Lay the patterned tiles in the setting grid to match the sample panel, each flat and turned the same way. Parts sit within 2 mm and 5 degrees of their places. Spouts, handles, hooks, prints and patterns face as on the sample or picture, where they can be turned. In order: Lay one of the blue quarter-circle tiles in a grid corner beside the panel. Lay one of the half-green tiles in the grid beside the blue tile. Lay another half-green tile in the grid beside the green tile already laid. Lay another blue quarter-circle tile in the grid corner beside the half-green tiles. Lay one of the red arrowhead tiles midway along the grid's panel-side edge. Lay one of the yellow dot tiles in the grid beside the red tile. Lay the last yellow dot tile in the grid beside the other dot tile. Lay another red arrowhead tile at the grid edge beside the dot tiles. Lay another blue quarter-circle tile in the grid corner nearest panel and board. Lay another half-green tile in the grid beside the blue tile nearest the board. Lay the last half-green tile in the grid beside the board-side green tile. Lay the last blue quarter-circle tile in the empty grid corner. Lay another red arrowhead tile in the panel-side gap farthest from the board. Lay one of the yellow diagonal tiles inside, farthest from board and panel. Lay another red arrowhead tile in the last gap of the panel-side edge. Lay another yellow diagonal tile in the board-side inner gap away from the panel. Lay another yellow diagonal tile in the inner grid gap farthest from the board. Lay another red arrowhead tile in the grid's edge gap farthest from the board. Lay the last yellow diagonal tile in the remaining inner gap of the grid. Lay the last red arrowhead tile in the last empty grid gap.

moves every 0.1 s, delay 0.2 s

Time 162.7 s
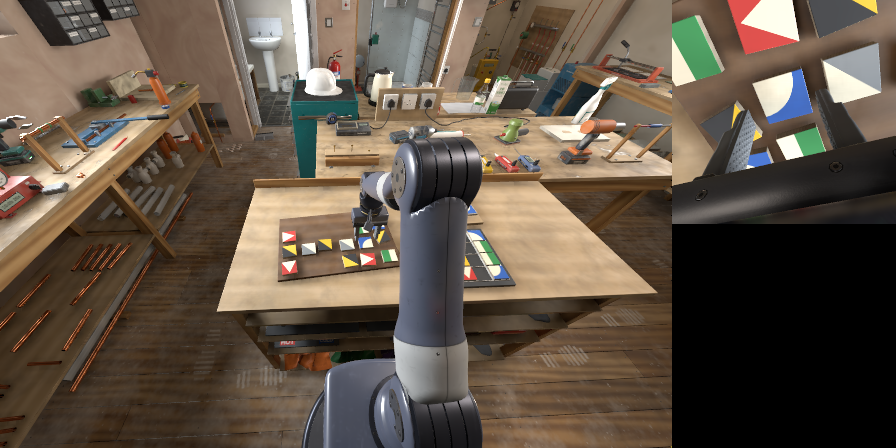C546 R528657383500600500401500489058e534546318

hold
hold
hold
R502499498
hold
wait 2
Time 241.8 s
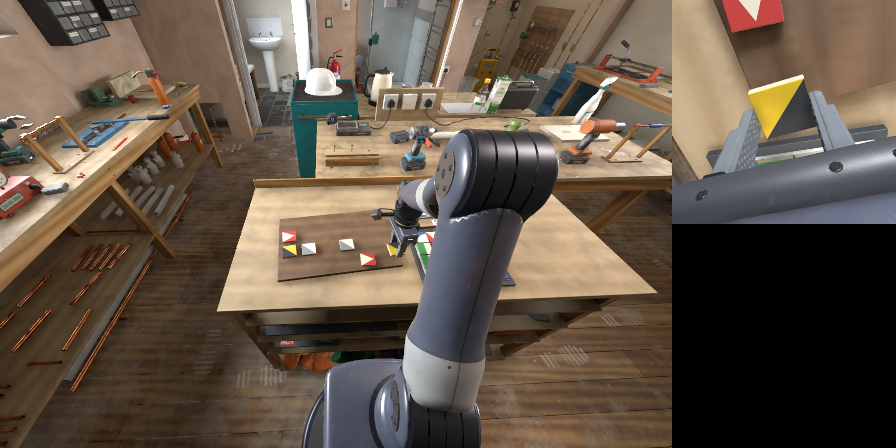C546 R557653369499600500486500599047e546538308

R554499506500502499500
R553499506500502499500
R554498506501502499500
R553499506501502500500
R552499506500502500500
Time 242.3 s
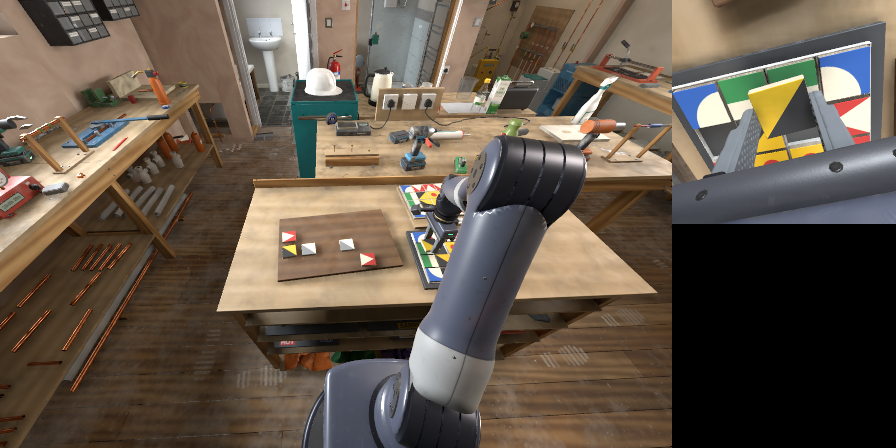C546 R583653373500600499490501599047e557542311

R550499506
R547500505500502499500
R540504504
R531507504500502500500
R519510502500502500500
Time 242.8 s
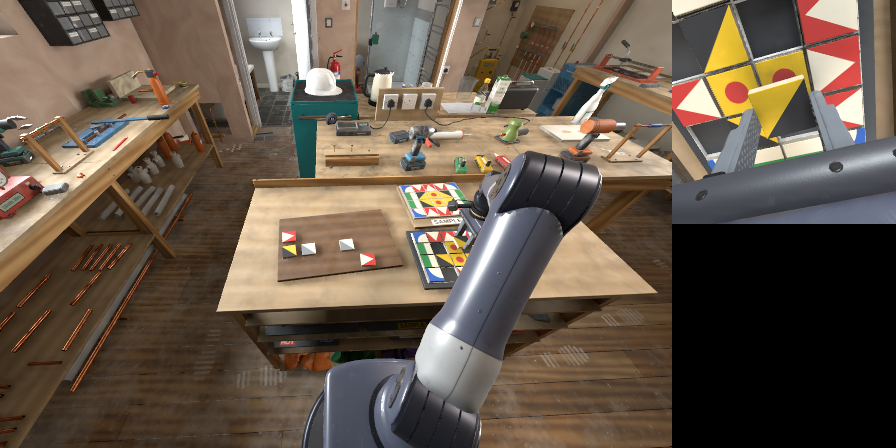C546 R610653376499600500494500600047e571550315

R509511500
R502506500
hold
hold
hold
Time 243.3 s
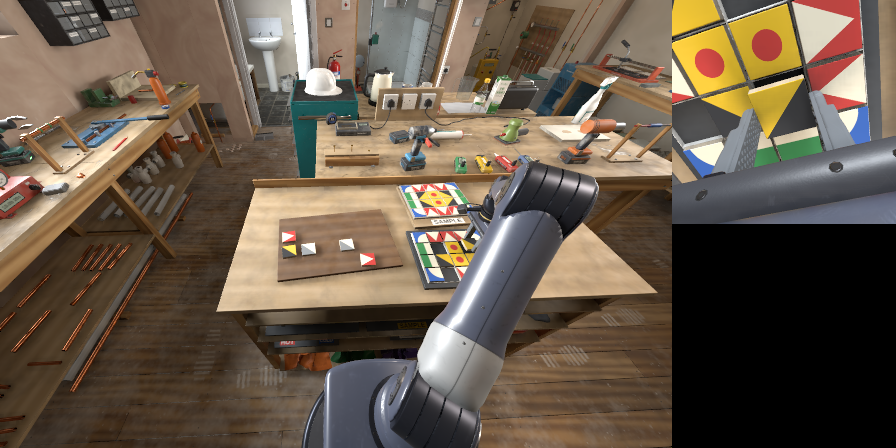C546 R618658377499600500495500600047e577556318

hold
hold
R499499499
hold
R499499499
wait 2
R499503499500501500500
R499506499500502500500
R500507500
R500506500
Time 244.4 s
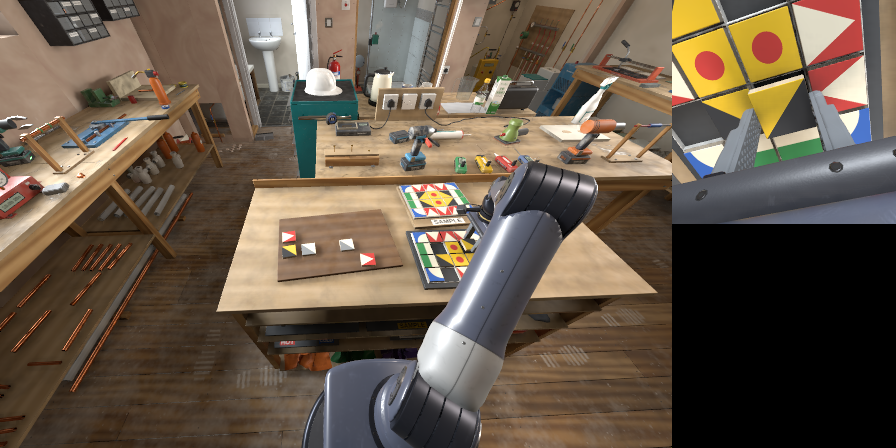C546 R617659377499600499496501600047e577556318

R500504499
R500502499
R500501499
hold
R499499499
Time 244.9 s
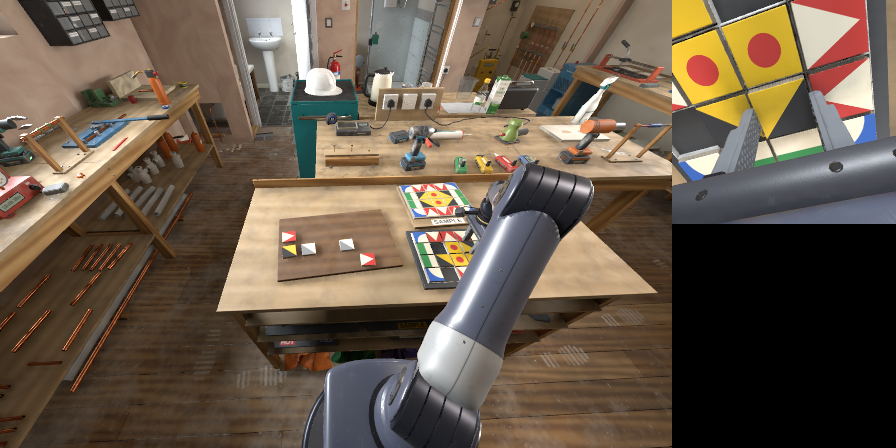C546 R617661377499600499497501600047e577557319

hold
R500499499500500500511
R500499499
hold
hold
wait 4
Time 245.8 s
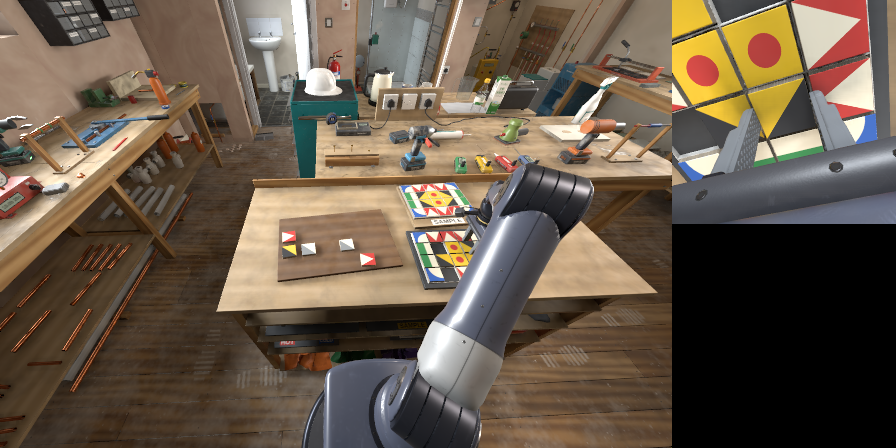C546 R617661377499600499497501600053e577557319

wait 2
R498493499
R495486499
R486483498
R476484496
R466488494
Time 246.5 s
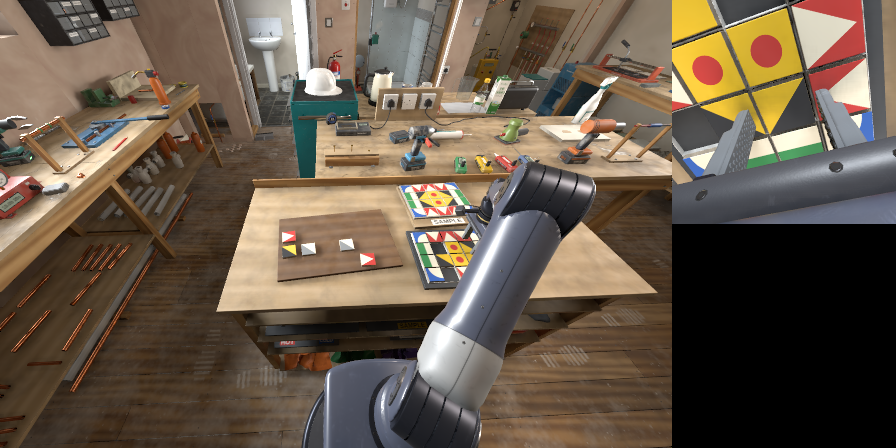C546 R616659377499600499497501600058e576556318

R458494493
R452497493
R449498493
R448498492
R449497492
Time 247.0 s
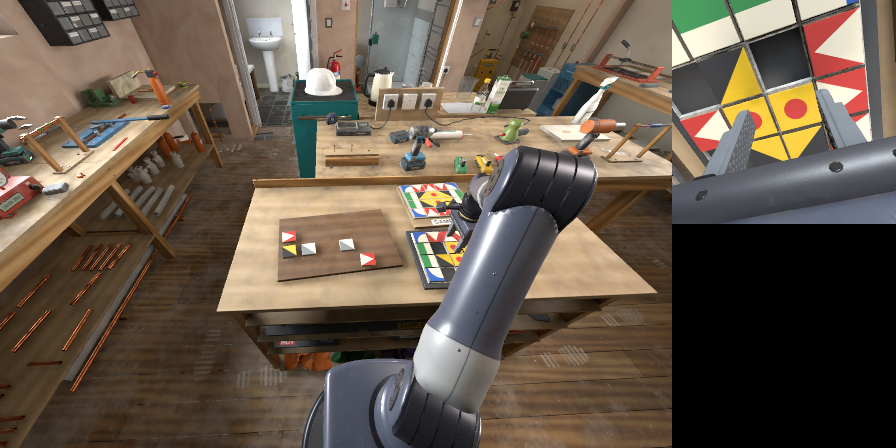C546 R597654374500600499497501600058e565547314

R448497492501499500500
R448498492
R448498492500500501500
R448497493
R449497492
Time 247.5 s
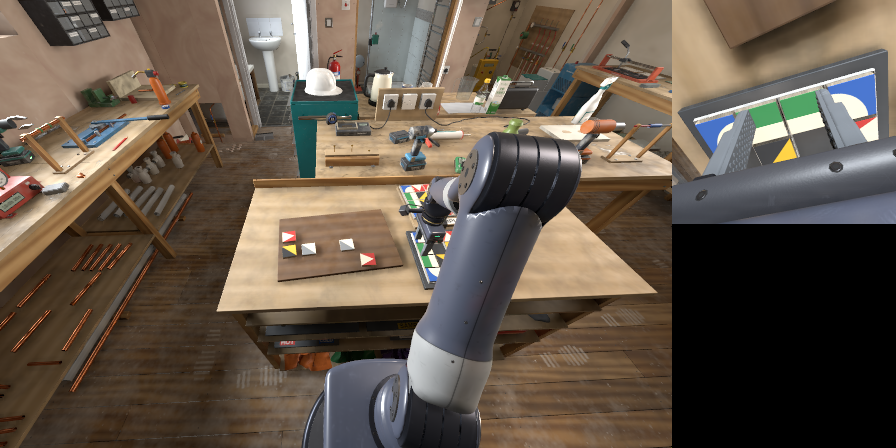C546 R569653370501600500496500600058e551540308

R449498492
R451499493
R454501493
R462505494
R471509495
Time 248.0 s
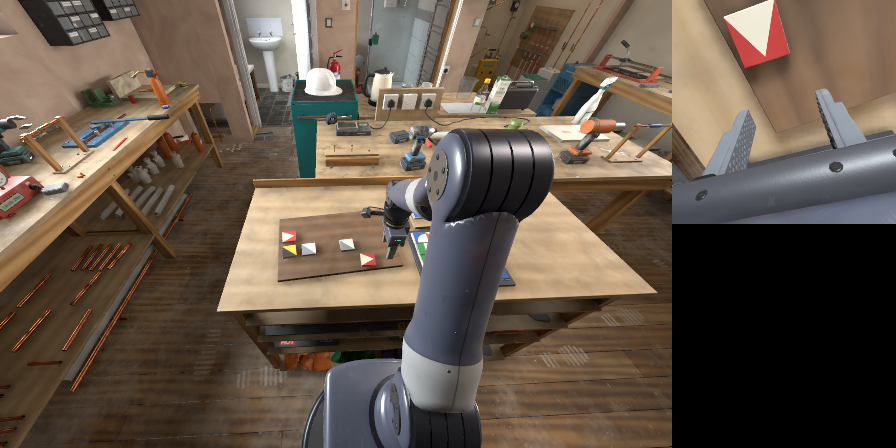C546 R541652367500600500496500600058e539536305

R482511497
R492511498
R498507499500499500500
hold
hold
